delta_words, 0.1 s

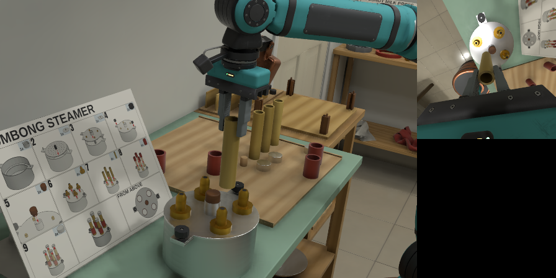R 75 398 1012, 0 100 1, -79 0 61, 31. Camera 1514, 3 39 92, 100 -7 0

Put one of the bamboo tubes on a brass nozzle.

R left 7 down 2 near 45 tipaway 0 close 10
